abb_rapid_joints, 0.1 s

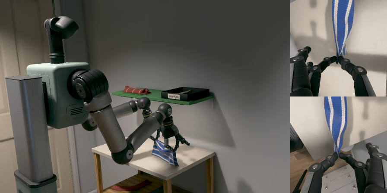R joints 16 2 -9 100 8 -102 14, 583 -198 112, 23 -1 -97, 95 -22 22, 0, tips 0 -10 146, 23 77 145, 0 8 147, -23 84 143. L joints 33 -13 -5 71 -49 -95 44, 641 14 114, 19 -11 -98, -94 26 -21, 0, tips 0 6 145, 23 -78 145, 0 -11 147, -23 -78 145. Torso joints 806. Base. Camera -576 -1282 701, 66 73 -18, 74 -67 -6
T_ROB_R: MoveAbsJ [15.6,1.9,-9.1,100.3,8.1,-102.4,14.0], vmax, fine, tool0;
T_ROB_R: g_MoveTo 0.0;
T_ROB_R: Set_thumb [0.0,-9.6,145.6];
T_ROB_R: Set_index [23.0,77.4,145.3];
T_ROB_R: Set_middle [0.0,7.5,146.7];
T_ROB_R: Set_ring [-23.0,84.1,143.0];
T_ROB_L: MoveAbsJ [33.4,-12.9,-5.3,70.8,-49.3,-95.0,44.1], vmax, fine, tool0;
T_ROB_L: g_MoveTo 0.0;
T_ROB_L: Set_thumb [0.0,5.8,145.3];
T_ROB_L: Set_index [23.0,-77.8,144.6];
T_ROB_L: Set_middle [0.0,-11.3,146.7];
T_ROB_L: Set_ring [-23.0,-77.9,145.1];
Set_torso [806.3];
Set_base [0.0,0.0,0.0];

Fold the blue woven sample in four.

T_ROB_R: MoveAbsJ [17.0,1.1,-8.3,99.8,6.7,-101.3,11.2], vmax, fine, tool0;
T_ROB_R: Set_thumb [0.0,13.9,132.8];
T_ROB_R: Set_index [23.0,77.3,145.4];
T_ROB_R: Set_middle [0.0,-24.5,126.9];
T_ROB_R: Set_ring [-23.0,88.9,139.4];
T_ROB_L: MoveAbsJ [32.0,-12.8,-5.5,74.7,-48.4,-96.0,46.2], vmax, fine, tool0;
T_ROB_L: g_MoveTo 0.4;
T_ROB_L: Set_thumb [0.0,-16.6,132.7];
T_ROB_L: Set_index [23.0,-77.5,144.8];
T_ROB_L: Set_middle [0.0,20.6,127.9];
T_ROB_L: Set_ring [-23.0,-77.7,145.2];
Set_base [0.0,-0.1,0.0];
